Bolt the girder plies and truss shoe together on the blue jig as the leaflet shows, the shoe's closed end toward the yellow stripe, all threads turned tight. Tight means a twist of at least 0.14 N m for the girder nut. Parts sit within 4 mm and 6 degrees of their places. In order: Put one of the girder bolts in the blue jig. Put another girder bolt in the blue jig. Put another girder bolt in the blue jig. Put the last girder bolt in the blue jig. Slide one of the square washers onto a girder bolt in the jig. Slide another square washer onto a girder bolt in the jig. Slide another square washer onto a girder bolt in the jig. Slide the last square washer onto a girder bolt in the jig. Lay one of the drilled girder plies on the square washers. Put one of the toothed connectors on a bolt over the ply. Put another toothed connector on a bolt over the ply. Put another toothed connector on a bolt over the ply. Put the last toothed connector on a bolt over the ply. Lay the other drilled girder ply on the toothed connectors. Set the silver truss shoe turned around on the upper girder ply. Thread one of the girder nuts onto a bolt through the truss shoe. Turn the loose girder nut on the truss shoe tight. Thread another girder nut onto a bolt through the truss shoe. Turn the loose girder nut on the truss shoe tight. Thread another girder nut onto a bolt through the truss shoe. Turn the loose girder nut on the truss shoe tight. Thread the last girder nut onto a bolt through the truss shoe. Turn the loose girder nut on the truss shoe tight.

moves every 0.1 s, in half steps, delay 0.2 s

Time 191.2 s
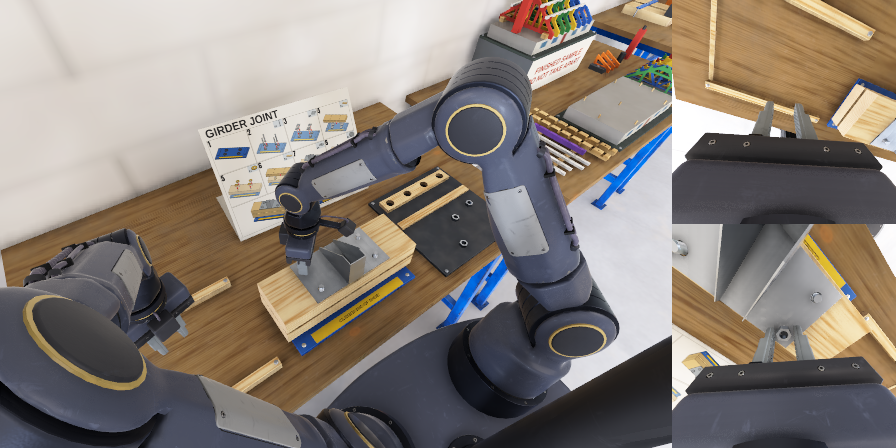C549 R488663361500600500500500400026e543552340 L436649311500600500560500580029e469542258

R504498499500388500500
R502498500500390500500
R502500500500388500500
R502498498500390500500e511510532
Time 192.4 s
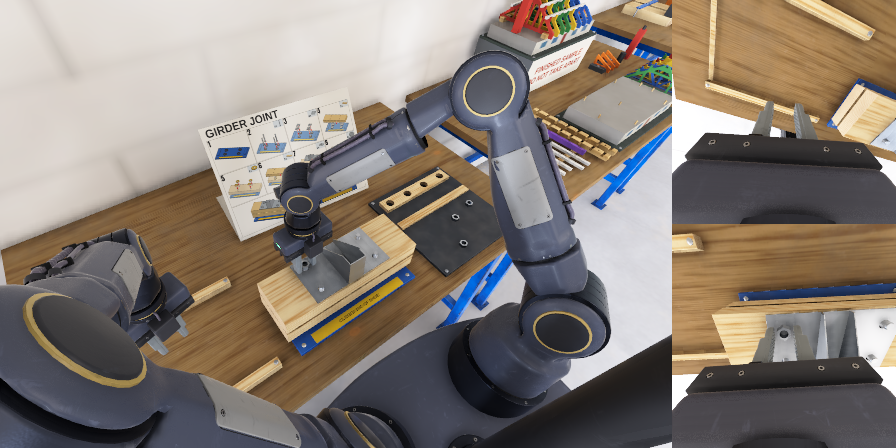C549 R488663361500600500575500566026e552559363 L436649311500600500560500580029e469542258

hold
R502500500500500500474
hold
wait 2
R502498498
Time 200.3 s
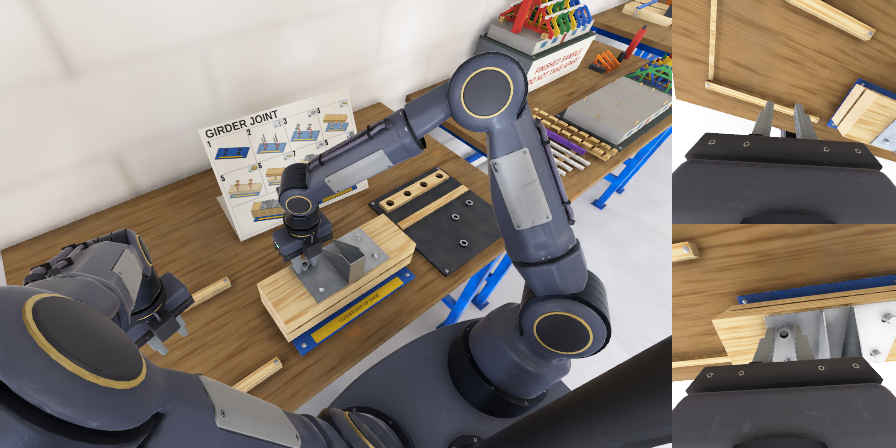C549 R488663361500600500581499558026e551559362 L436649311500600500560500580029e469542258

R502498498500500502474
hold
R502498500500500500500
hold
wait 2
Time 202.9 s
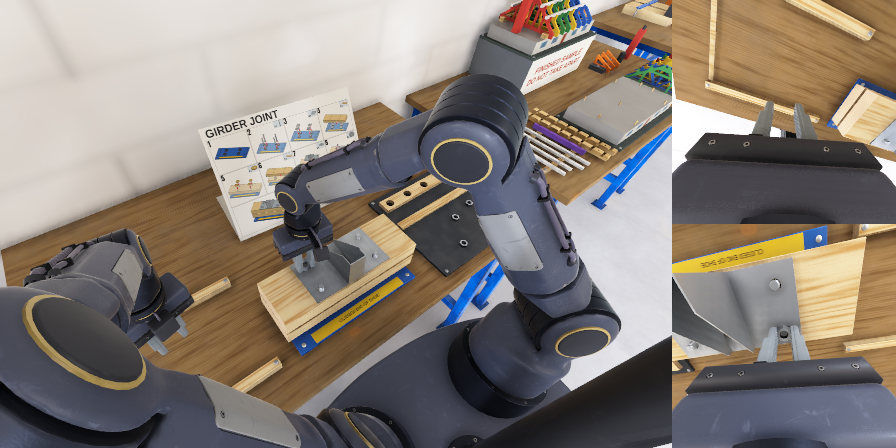C549 R488663361500600500410500456018e538553329 L436649311500600500560500580029e469542258

R502500498500614500500
R502500498500614500500
R504500499500612500500
R502500500500614500500
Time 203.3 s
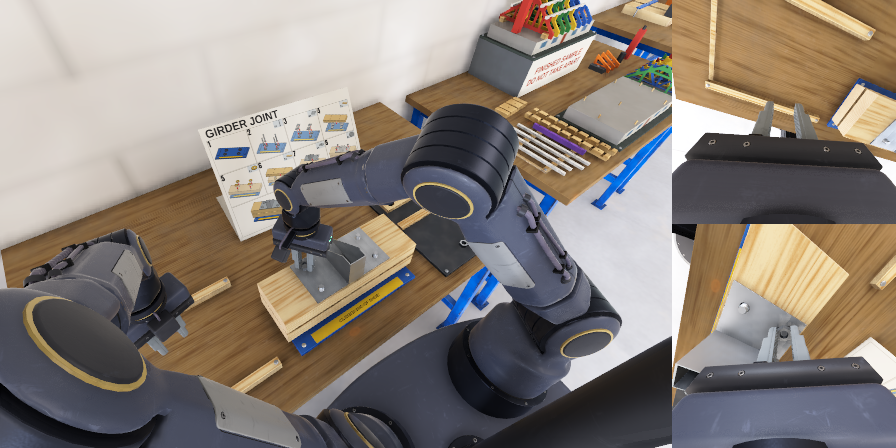C549 R488664361500600500407500536018e533556320 L436649311500600500560500580029e469542258

R502500500500614500500e475526456
R502500498500614500500
R502500498502588500500
R502500498502546500500
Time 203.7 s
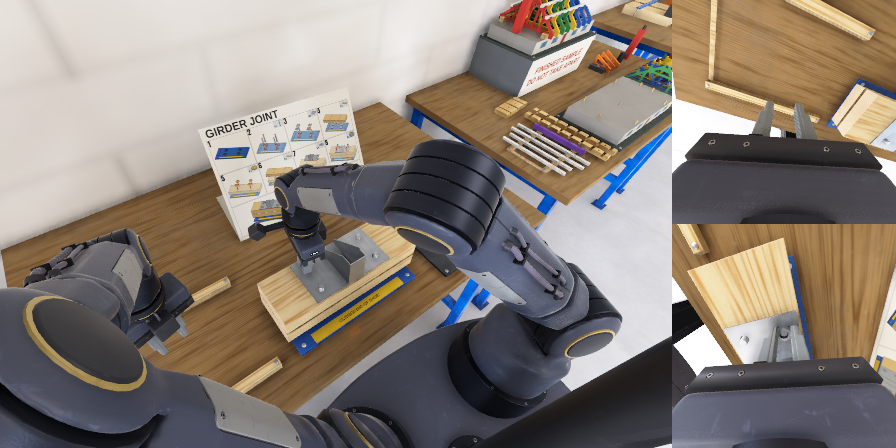C549 R488664361500600500463501593018e528560311 L436649311500600500560500580029e469542258

hold
hold
R504500501500500500510
R504500501500500500508
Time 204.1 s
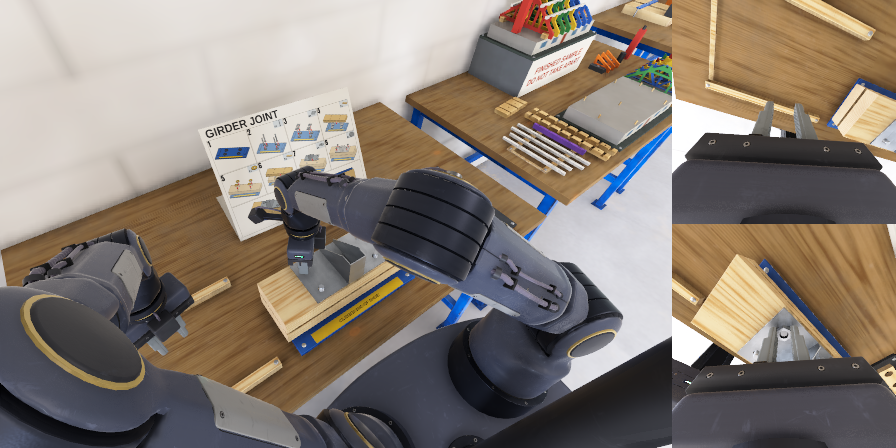C549 R488664361500600500502500600018e526563307 L436649311500600500560500580029e469542258

hold
hold
hold
hold
R502498498500492500500
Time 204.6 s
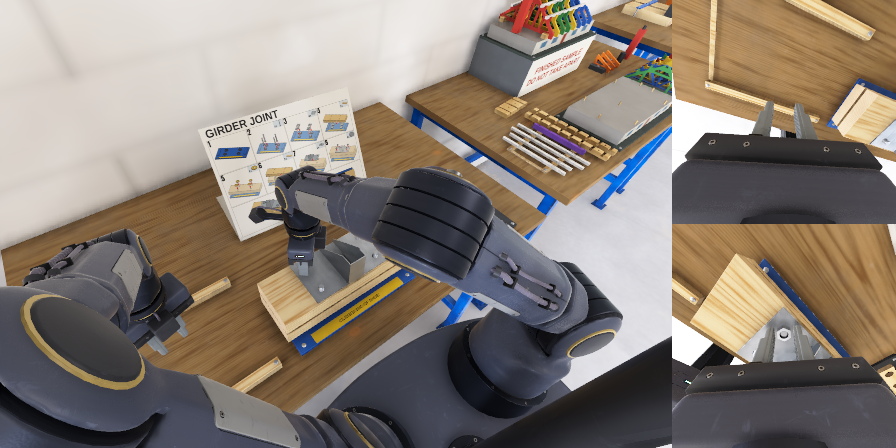C549 R488664361500600500503500600026e526563307 L436649311500600500560500580029e469542258

R502498498500454500500
R502498500500414500500
R502498500500394500500
R502498500500388500500e520478540
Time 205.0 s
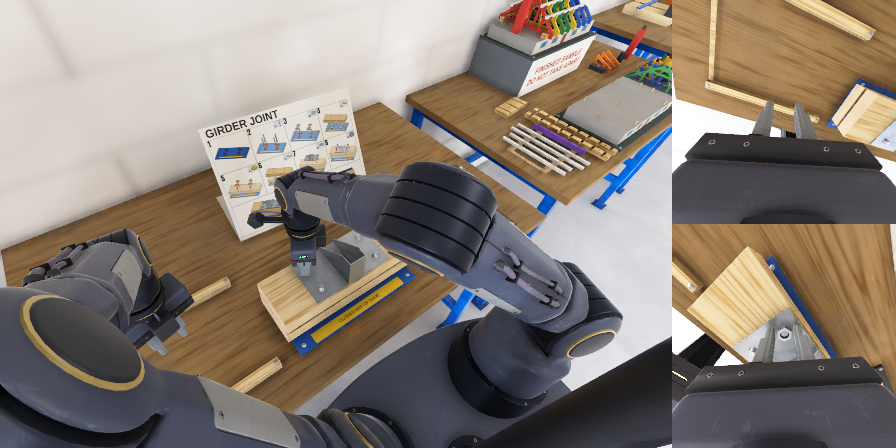C549 R488664361500600500481500598026e527562308 L436649310500600500560500580029e469542258

R502498500500390502500
R502498498498388500500
R504498499500388500500
R502498500500390500500e518488537
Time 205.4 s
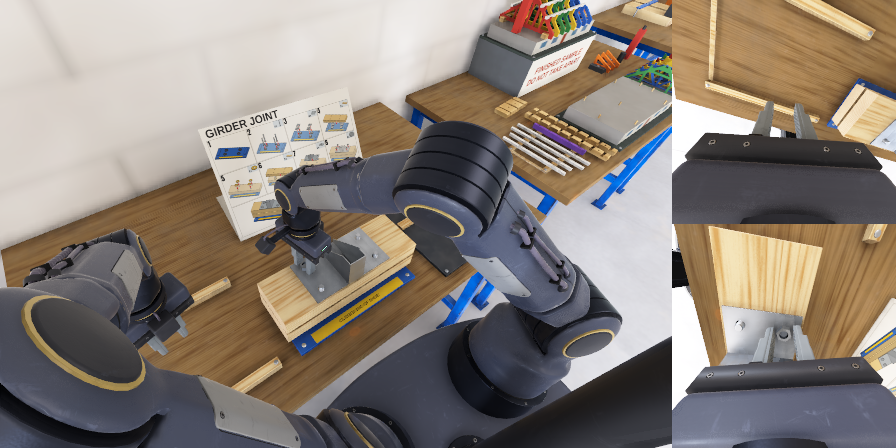C549 R488664361500600500416500555026e531557316 L436649311500600500560500580029e469542258

R502498500500390500500
R502500498500390500500
R502498498500390500500
R504498499500390500500
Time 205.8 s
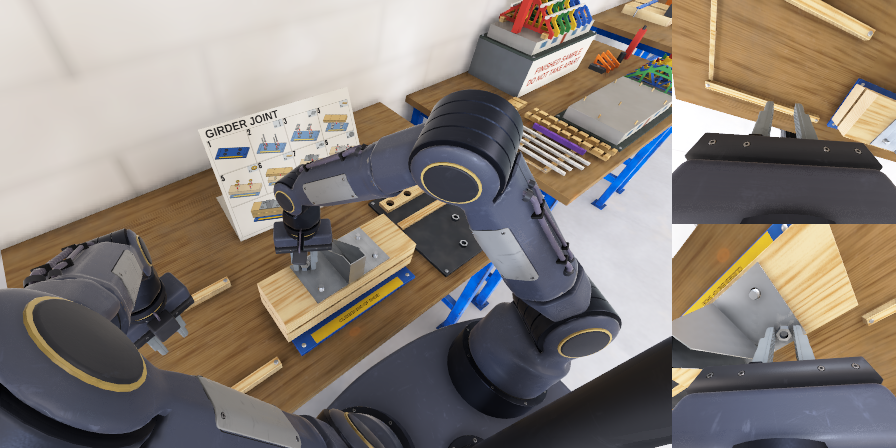C549 R488664361500600500403500478026e536554325 L436649311500600500560500580029e469542258

R502498500500388500500
R502500500500388500500
R502498500500390500500e514500539
R504498499500388500500
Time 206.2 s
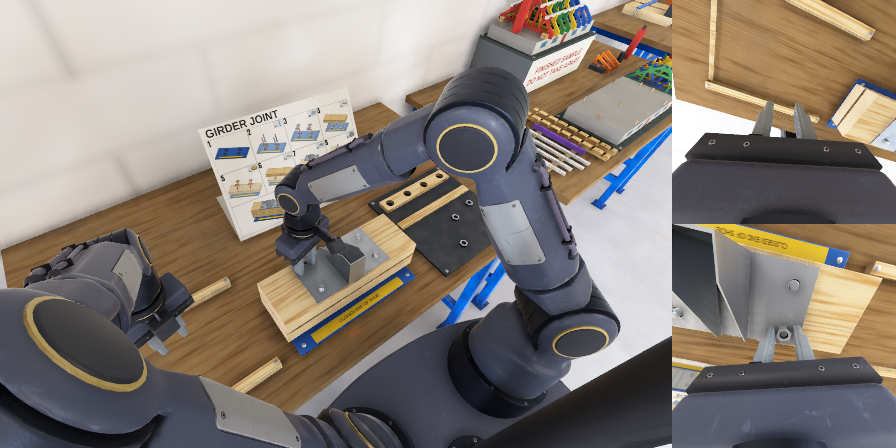C549 R488664361500600500449500414026e540552334 L436649311500600500560500580029e469542258

R504498499500390500500
R502500498500388500500
R502500498500390500500
R502498500500390500500
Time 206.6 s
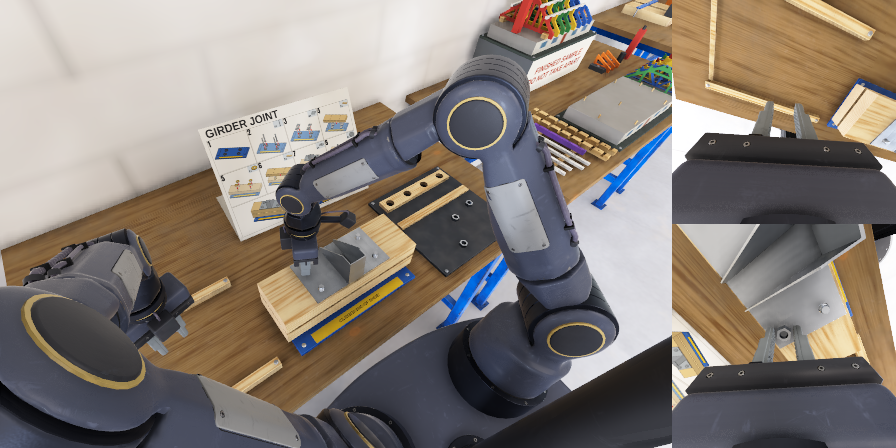C549 R488664361500600500526500404026e544552343 L436649311500600500560500580029e469542258

R504498501500388500500
R502498500500390500500e513510534
R502500498500390500500
R502500498500390500500
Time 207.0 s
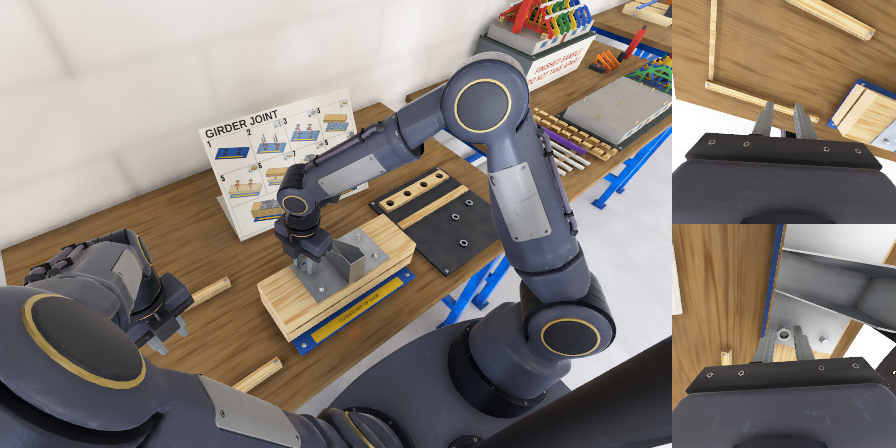C549 R488664361500600500588500453026e547554351 L436649311500600500560500580029e469542258

R504500499500388500500
R502498500500398500500
R502498498500432500500
hold
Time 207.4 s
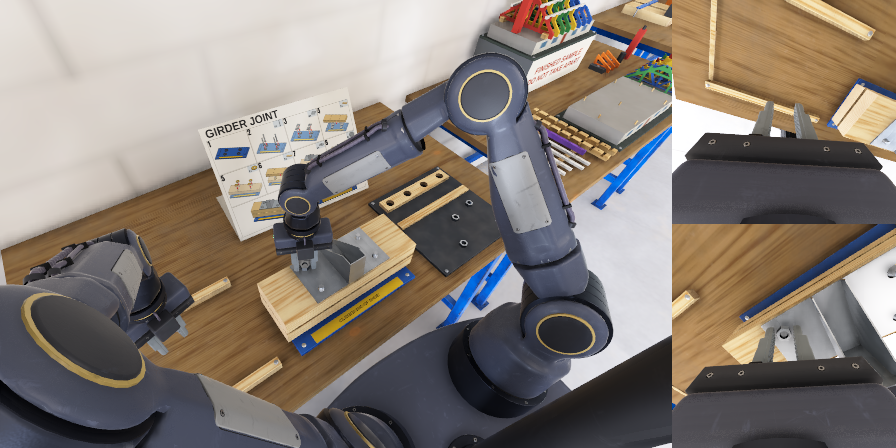C549 R488664361500600500596500530026e550557359 L436649311500600500560500580029e469541258

hold
hold
hold
hold
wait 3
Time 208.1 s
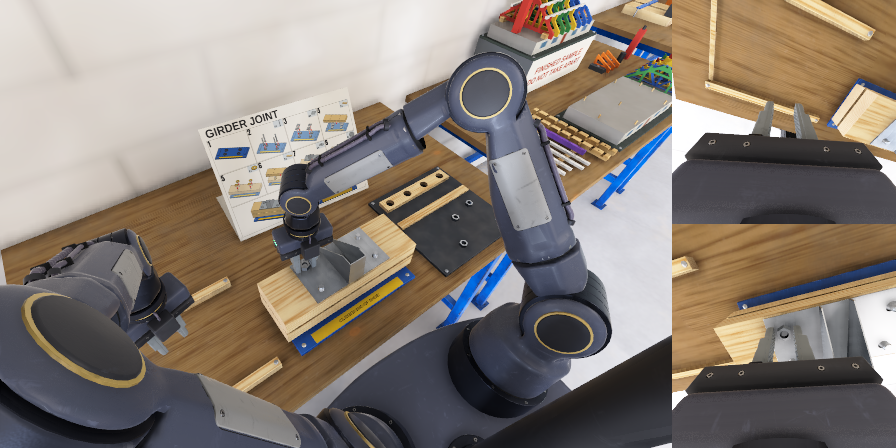C549 R488664361500600500588500548026e551558361 L436649311500600500560500580029e469541258

R504498499500500500474
hold
hold
hold
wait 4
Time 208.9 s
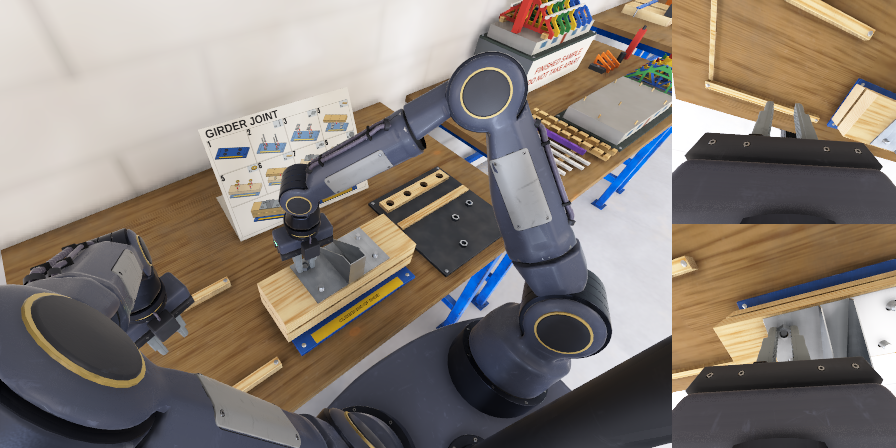C549 R488664361500600500588500548018e551558361 L436649311500600500560500580029e469541258

R502498500500524500500
R502498500500568500500
R502498500500600500500e485486465
R502498500500610500500
R502498498502612500500
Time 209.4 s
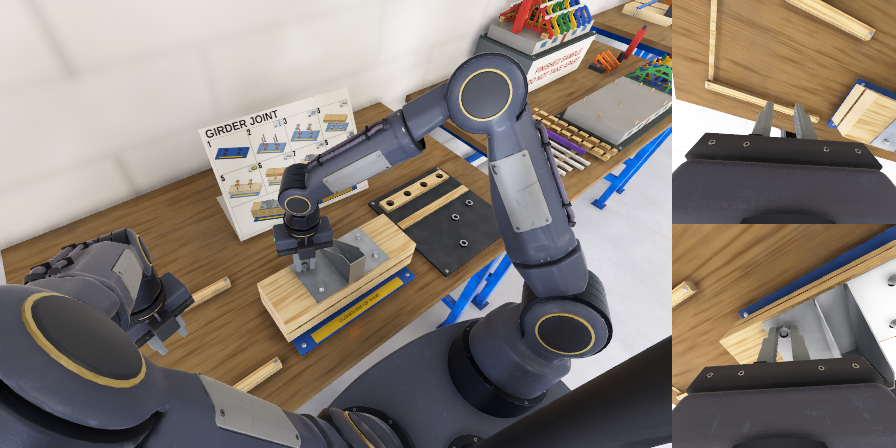C549 R488664361500600500598500518018e550557360 L436649311500600500560500580029e469541258

R502498498502614500500
R504498501500616500500
R504498501500616500500
R504498499500612500500
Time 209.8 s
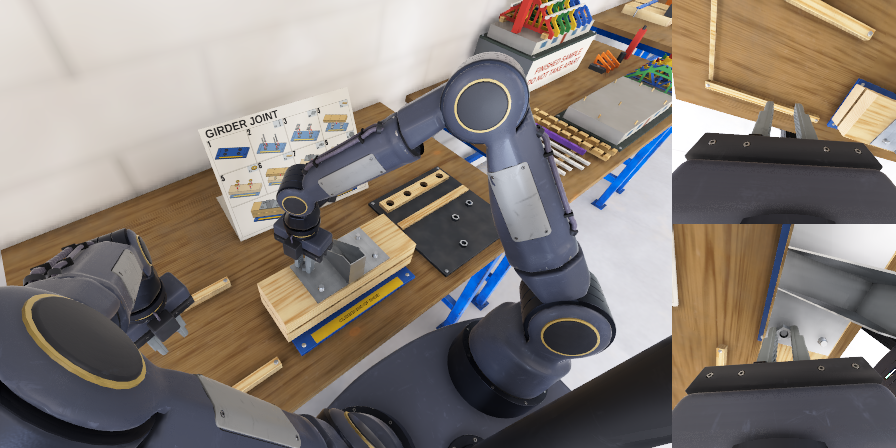C549 R488664361500600500580500440018e547554352 L436649311500600500560500580029e469542258

R504498499500614500500e479494454
R504498499500614500500
R504498499500614498500
R504498499500614498500
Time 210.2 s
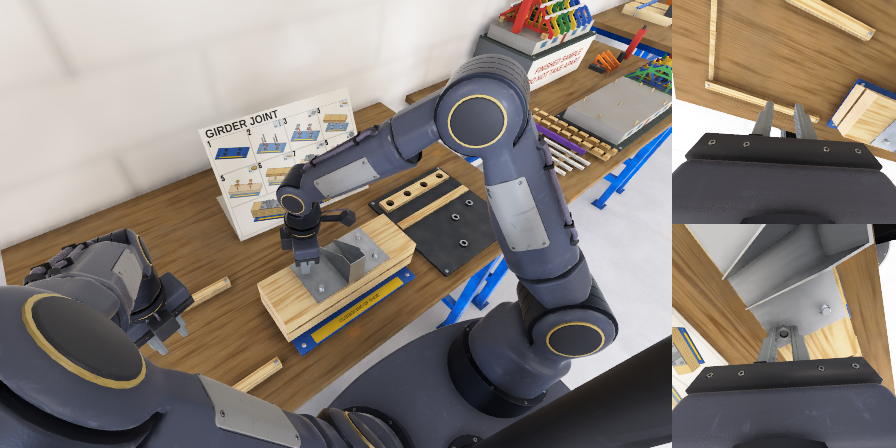C549 R488664361499600500511500401018e544553344 L436649311500600500560500580029e469542258

R504498499500614498500
R504498499500616500500
R504498499500614500500
R502498498500612500500
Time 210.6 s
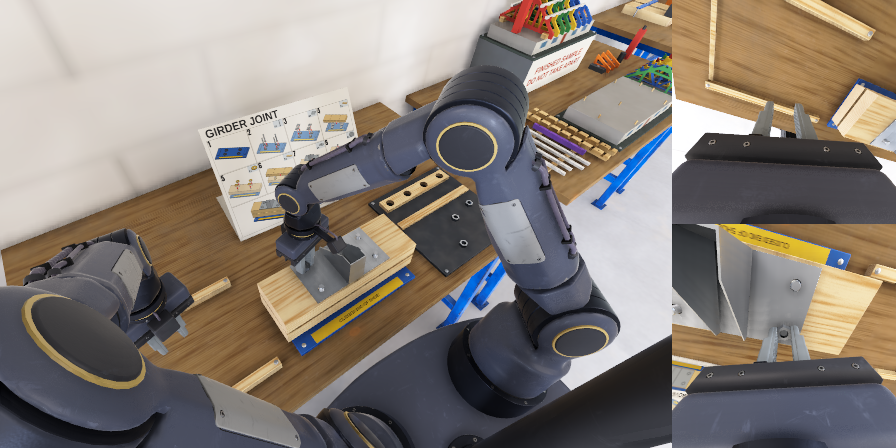C549 R488664361500600500434500425018e540552334 L436649311500600500560500580029e469542258

R502498498498614500500e475512454
R502498498498614500500
R502498498500612500500
R503498496500614500500
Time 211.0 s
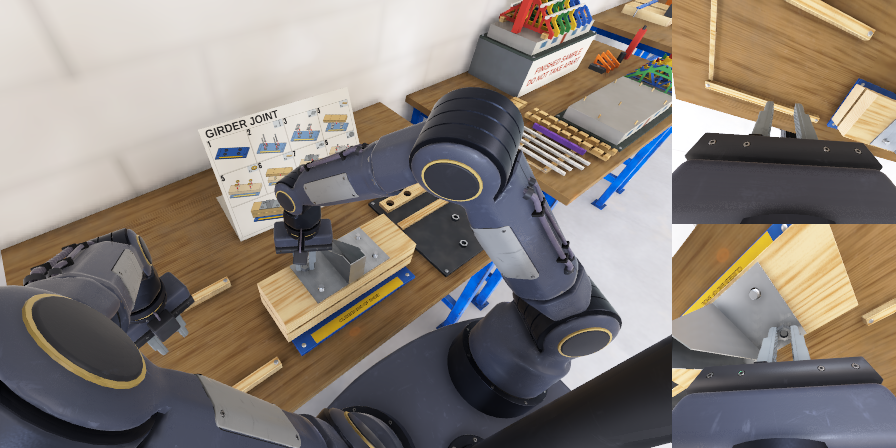C549 R488664361500600500400500497018e536554325 L436649311500600500560500580029e469542258

R502498498500614500500
R502498498500612500500
R502498498500614500500
R502498498500616500500
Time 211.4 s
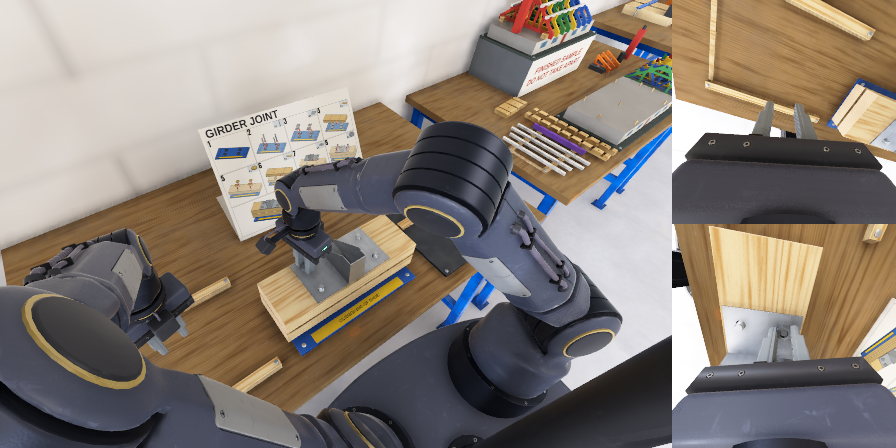C549 R488664361500600500429500571018e531557316 L436649311500600500560500580029e469542258

R502498498500612500500e476532460
R502498498500588500500
R502498498500544500500
hold
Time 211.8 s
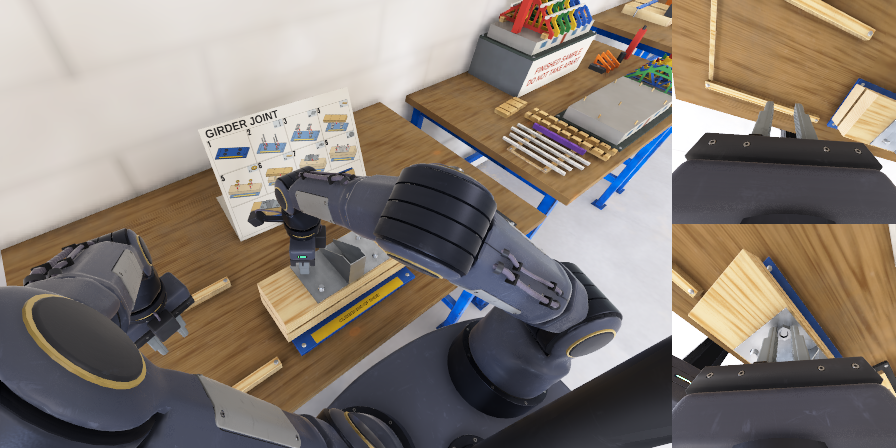C549 R488664361500600500503500600018e527562308 L436649311500600500560500580029e469542258

hold
R502498498498500500510
R502498498498500500508
hold
hold
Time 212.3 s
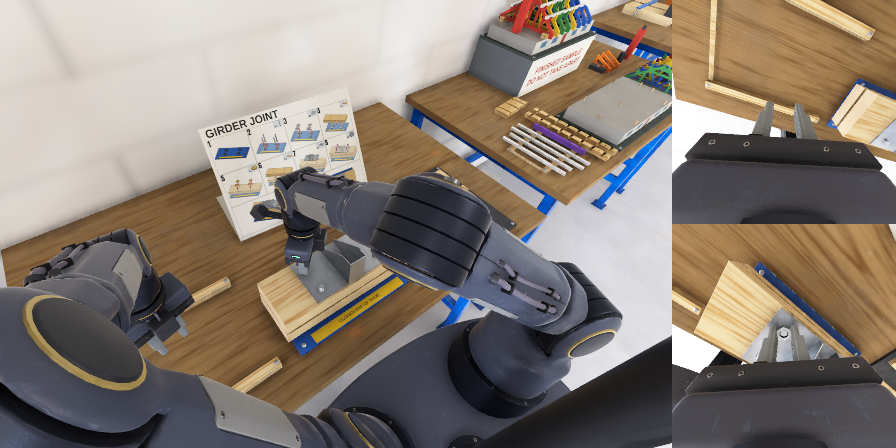C549 R488664361500600500514500599018e526564305 L436649311500600500560500580029e469542258

R504500501500492500500
R504500501500454500500
R504498501500412502500
R504498501500388502500
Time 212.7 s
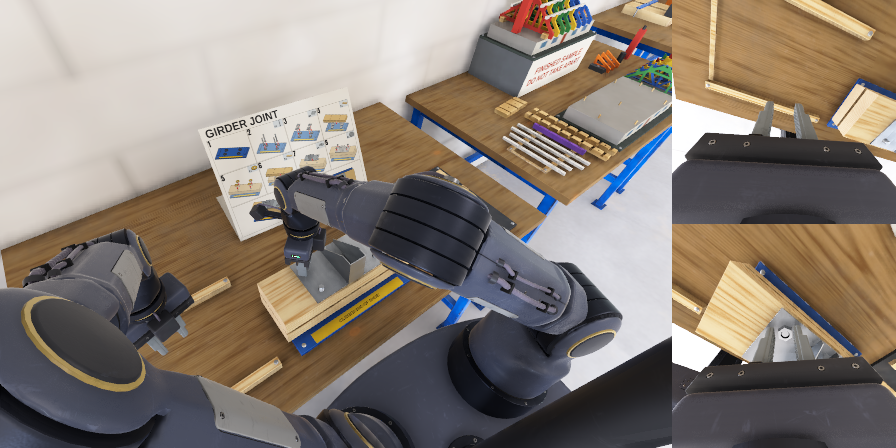C549 R488664361500600500512500599026e526564306 L436649310500600500560500580029e469542258

R504498501500384500500e518478537
R502498498500386500500
R502498498500384500500
R502498500500384500500
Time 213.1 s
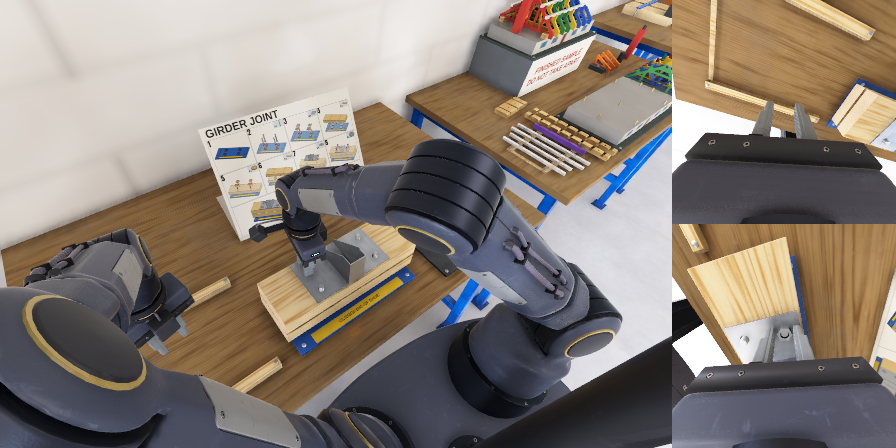C549 R488664361500600500444500583026e530559313 L436649311500600500560500580029e469542258

R502498500500386500500
R502498500500386502500
R504498499500386500500
R502498498500384500500
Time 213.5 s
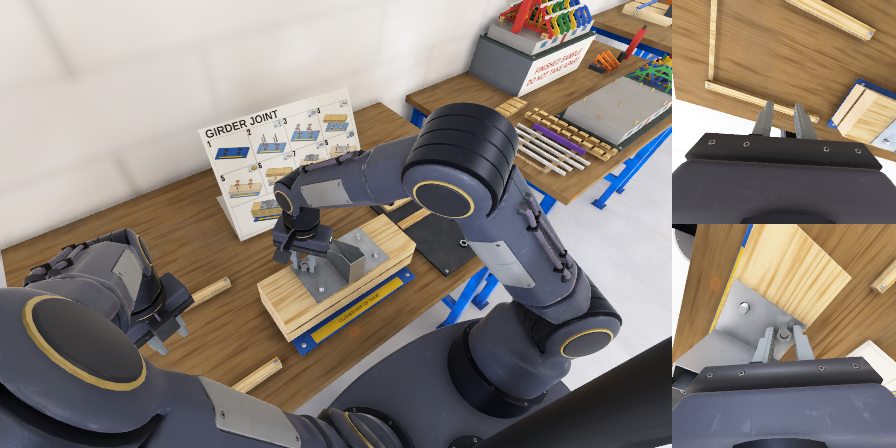C549 R488664361500600500401500513026e534555322 L436649311500600500560500580029e469542258

R502498498500384500500e516496541
R502498500500384500500
R502500498500386500500
R502500500500386500500
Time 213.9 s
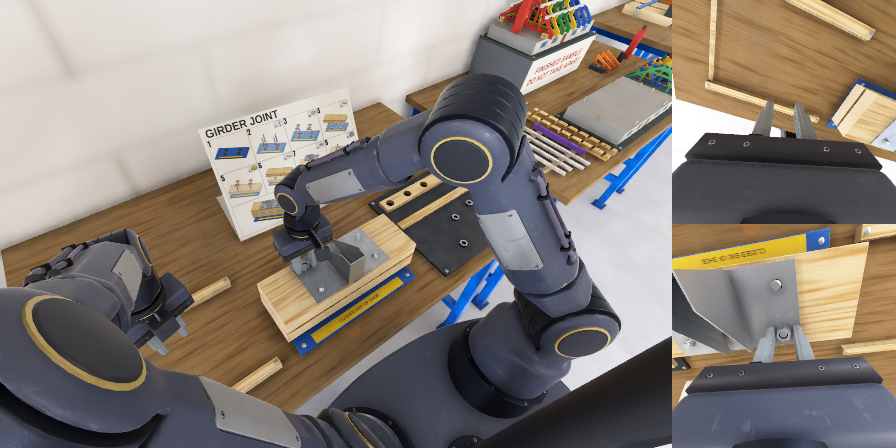C549 R488664361500600500424500435026e539553332 L436649311500600500560500580029e469542258

R504498501500384500500
R504498501500386500500
R502498498500384500500
R502500498500384500500e514508537
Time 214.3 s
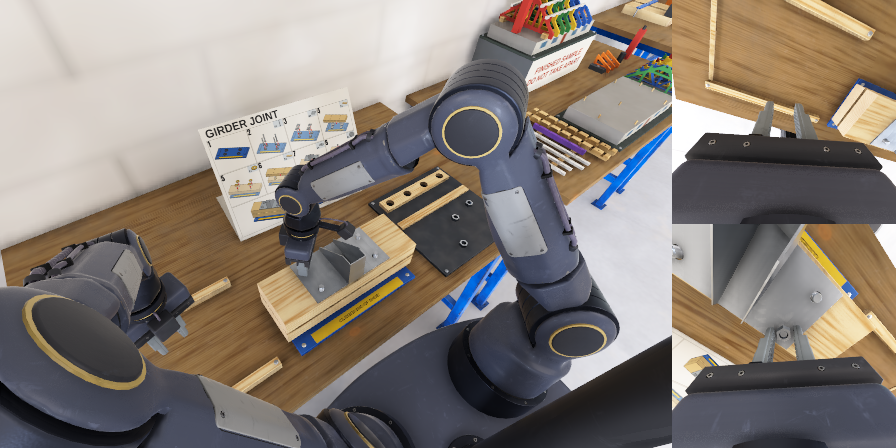C549 R488664361500600500497500400026e543553341 L436649311500600500560500580029e469542258

R502498498500384500500
R504498499500386500500
R502498500500386500500
R502500500500384500500
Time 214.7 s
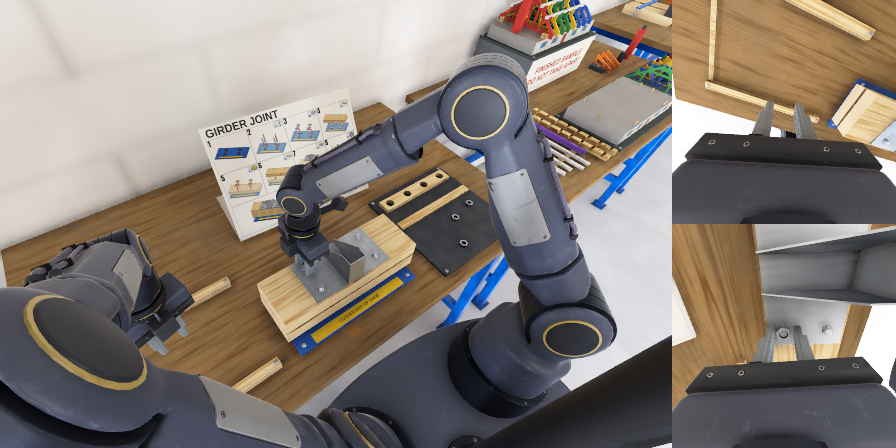C549 R488664361500600500573500431026e546554349 L436649311500600500560500580029e469542258

R502500498500386500500
R502498498500384500500
R504498499500384500500e511516534
R502498500500386500500
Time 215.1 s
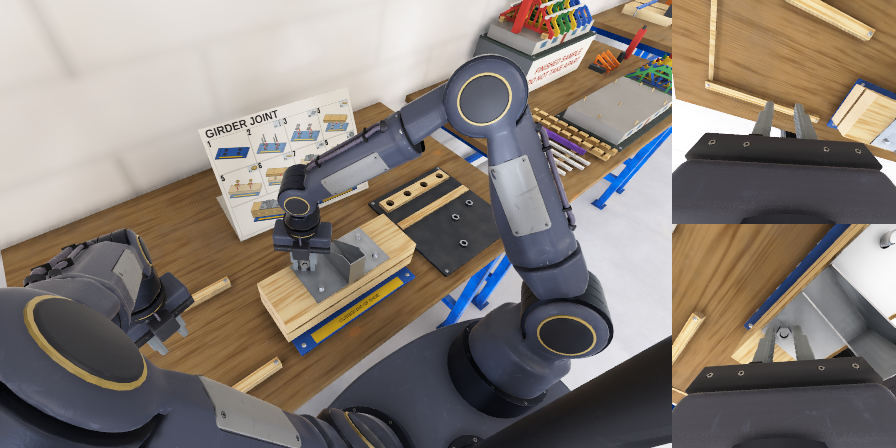C549 R488664361500600500600500507026e550557358 L436649311500600500560500580029e469542258

R502500498500384500500
R502500500498382500500
R504500501498392500500
R502498500500432502500
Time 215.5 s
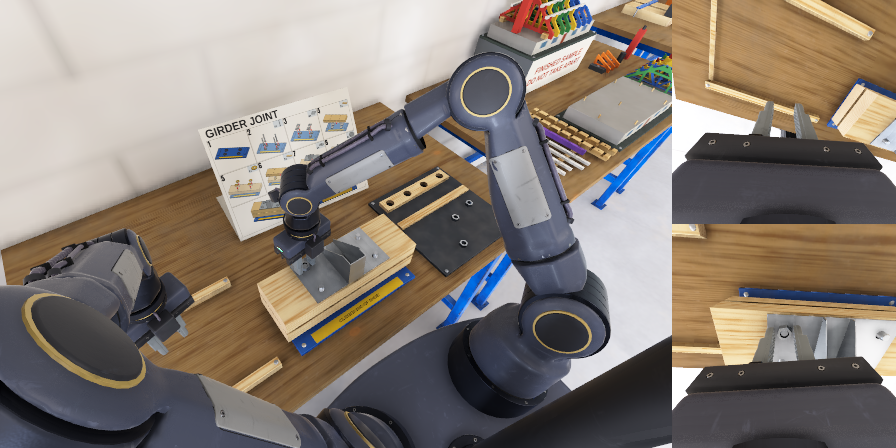C549 R488664361500600501561499579026e552560365 L436649311500600500560500580029e469541258

hold
R502498498500496500500
hold
hold
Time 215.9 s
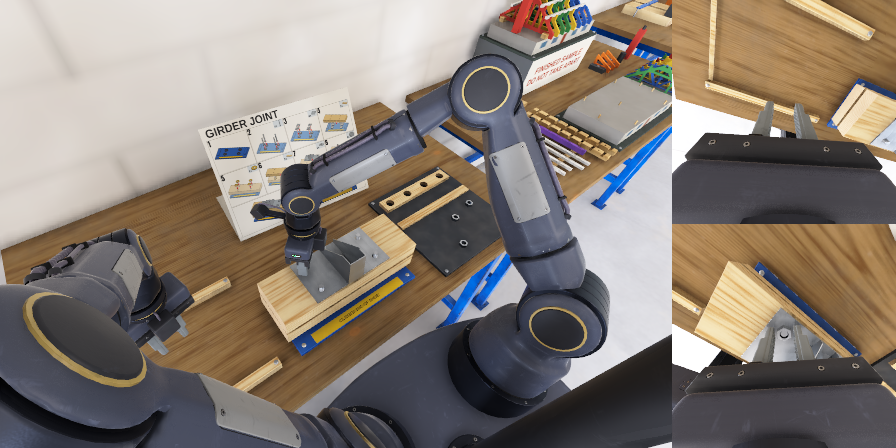C549 R488664361500600500514500599026e554563369 L436649311500600500560500580029e469541258

R502500498500500500474
hold
R502498498
hold
hold
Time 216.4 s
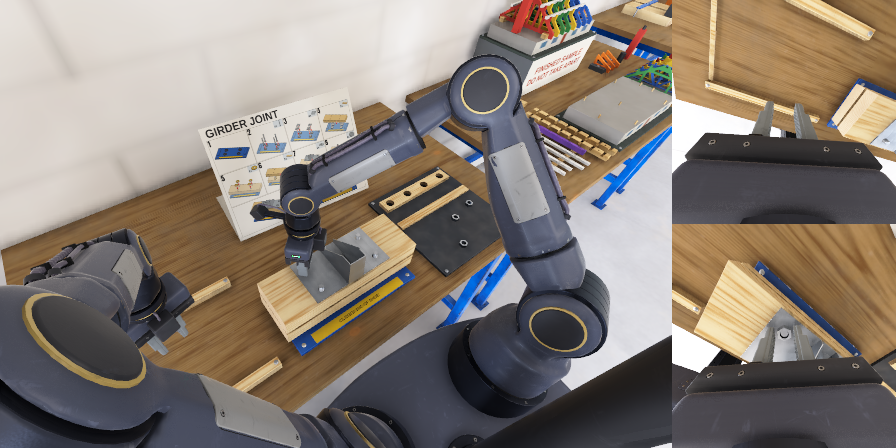C549 R488664361500600500513500599026e554564369 L436649311500600500560500580029e469541258

hold
R502498498500508502500
R502498498500546500500
R502498498500588500500
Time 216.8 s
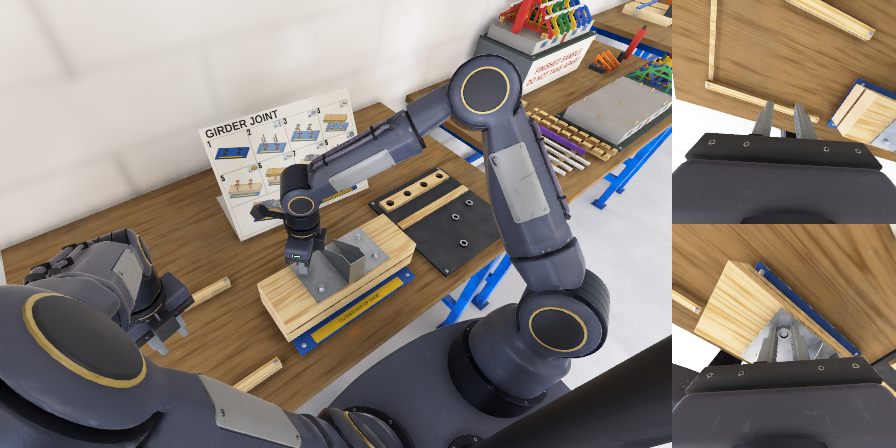C549 R488664361500600500514500599018e554563369 L436649311500600500560500580029e469541258

R502498498500610500500e486478463
R502498498500614500500
R502498498500614500500
R502498498500614500500
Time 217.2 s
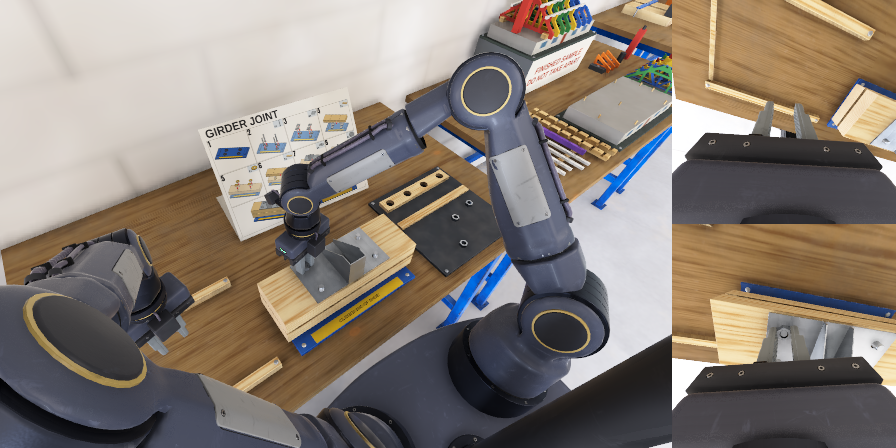C549 R488664361500600500569500572018e552560365 L436649311500600500560500580029e469542258

R502498498500614500500
R502498498500614500500
R502498498500614500500
R504498499500616498500
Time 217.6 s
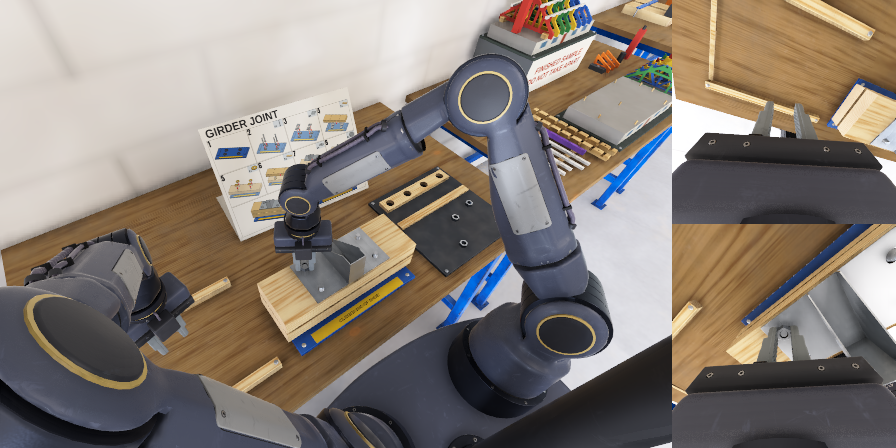C549 R488664361500600500600500499018e550557358 L436649311500600500560500580029e469542258

R504498499500614498500
R504498499500614500500e480490458
R504498499500616500500
R502498498500614500500
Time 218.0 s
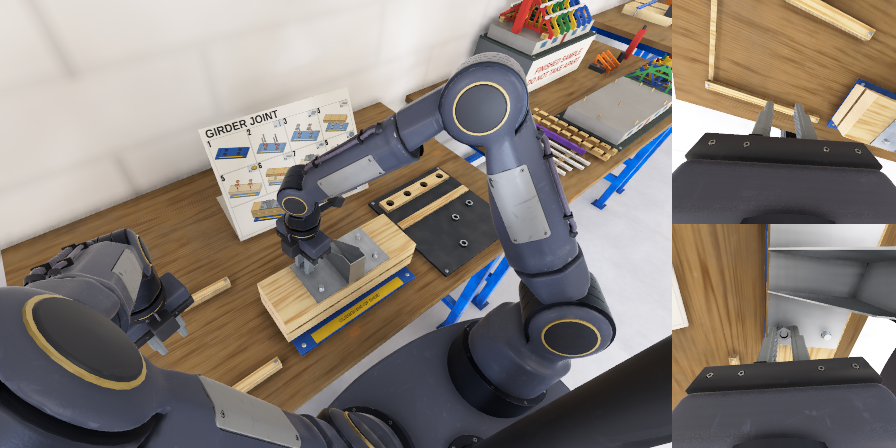C549 R488664361500600500567500426018e547554350 L436649311500600500560500580029e469542258

R502498498498612500500
R504498499498612500500
R504498499498614500500
R502498498500616500500e475504452
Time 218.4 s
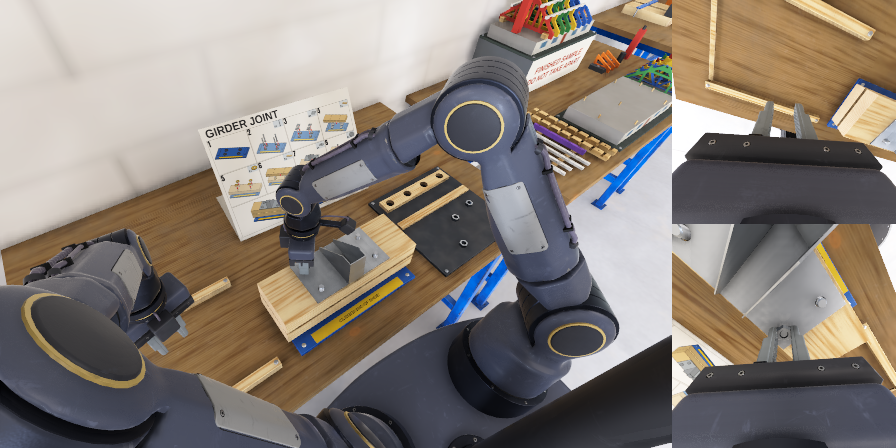C549 R488664361500600500491500400018e543552341 L436649311500600500560500580029e469541258

R502498498500614500500
R502498498500614500500
R504498499498612500500
R504498499498614500500
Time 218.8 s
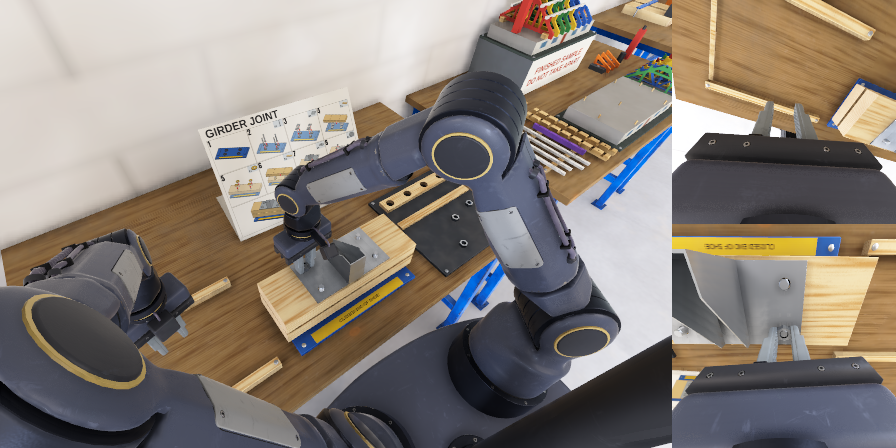C549 R488664361500600501421500439018e539553332 L436649310500600500560500580029e469542258

R502498498500616500500
R502498498500614500500
R502498498500614500500e475520452
R502498498500604500500
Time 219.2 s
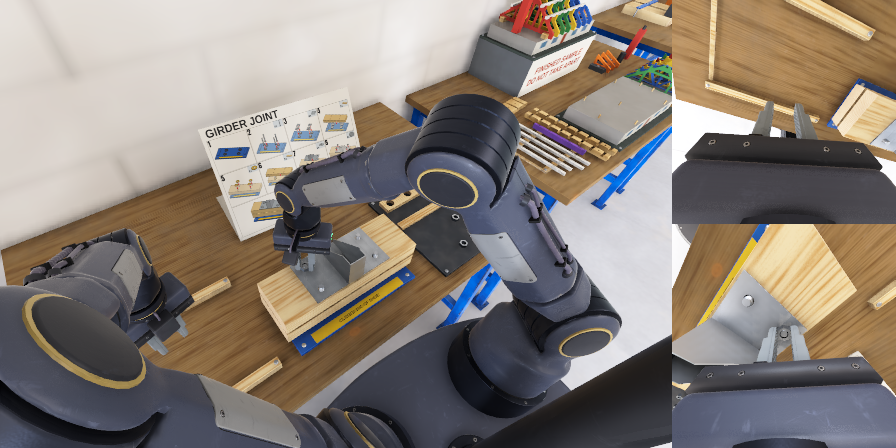C549 R488664361500600500402500517018e535554323 L436649311500600500560500580029e469542258

R502498498500570500500
hold
hold
hold
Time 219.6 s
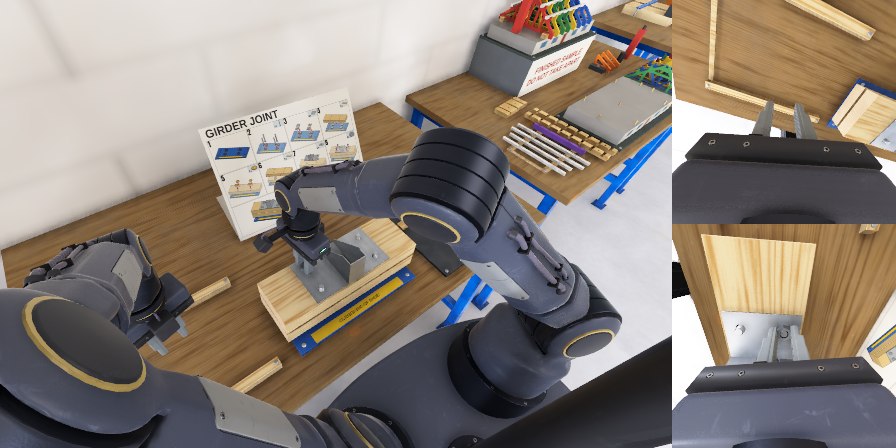C549 R488664361500600500429500571018e531558315 L436649310500600500560500580029e469542258

R502498498500500500510
R502498498500500500508
hold
hold
R504500501500476500500
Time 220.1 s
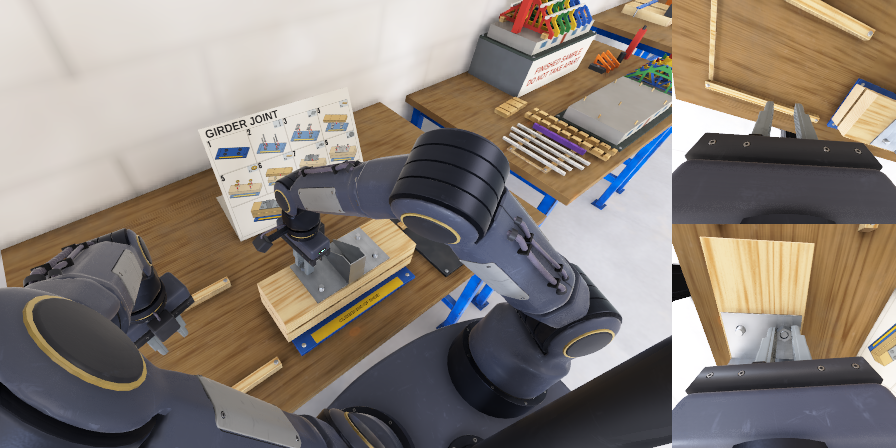C549 R488664361500600500429500571027e530558315 L436649311500600500560500580029e469542258

R504500501500434500500
R504498501500402500500
R504498501500390500500
R502498498498390500500
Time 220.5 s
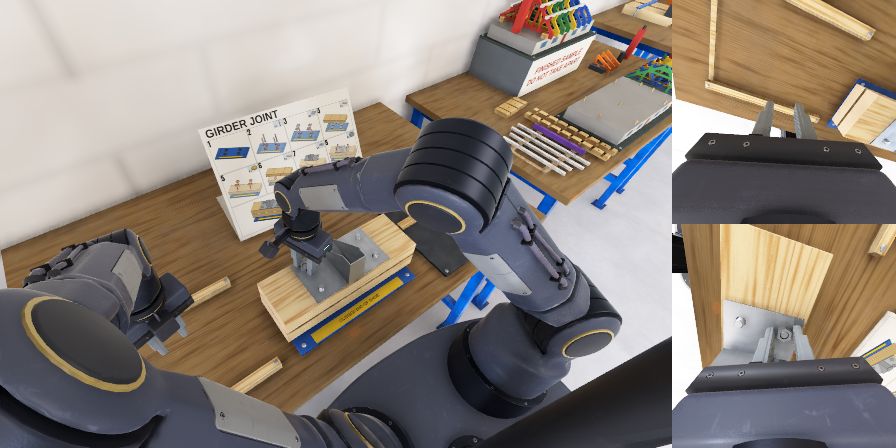C549 R488664361500600500411500545026e532557317 L436649311500600500560500580029e469542258

R502498498498388500500
R502498500500390500500e516492539
R502498500500388500500
R502498498500390500500
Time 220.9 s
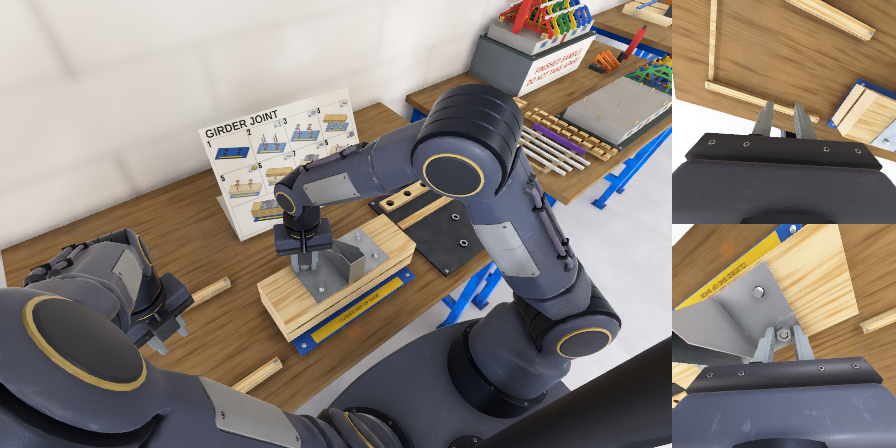C549 R488664361500600500406500467026e536554327 L436649311500600500560500580029e469542258

R504500499500390502500
R504498499500392502500
R502498500500390500500
R502498500500390500500e513504536
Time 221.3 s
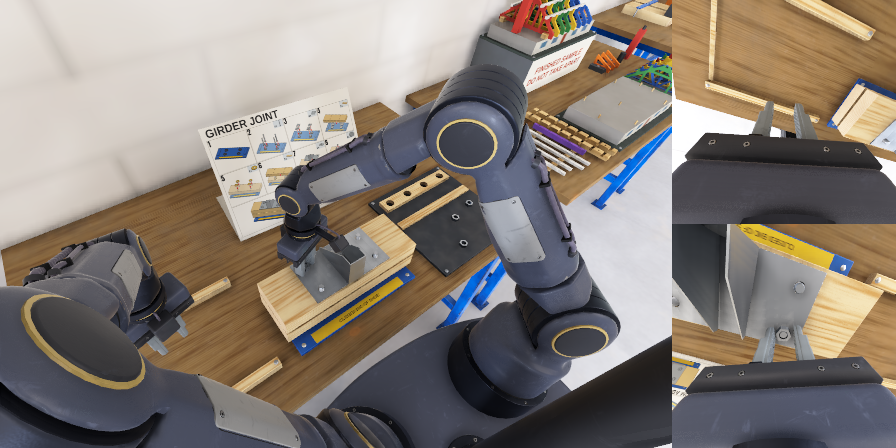C549 R488664361500600500458500409026e540552336 L436649311500600500560500580029e469542258

R502500500500390500500
R502498498500390500500
R502498498500390500500
R502498498500390500500
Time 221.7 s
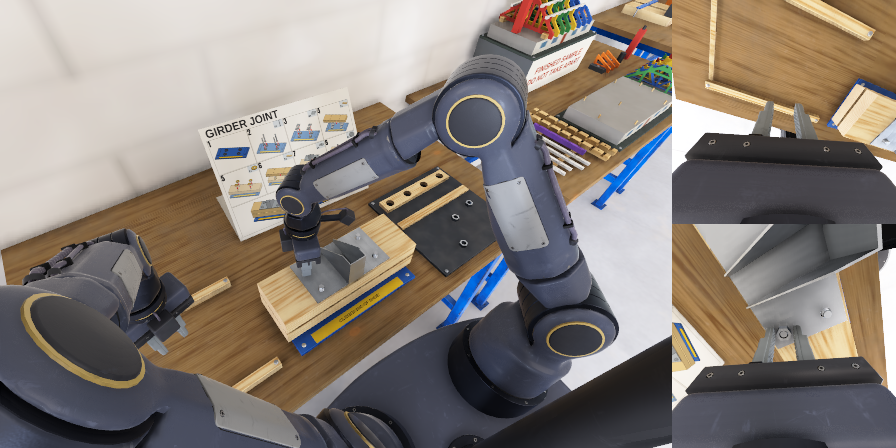C549 R488664361500600500537500407026e544553344 L436649311500600500560500580029e469541258

R504500499500390500500
R502498500500388500500
R502498500500388500500
R502500500500390502500
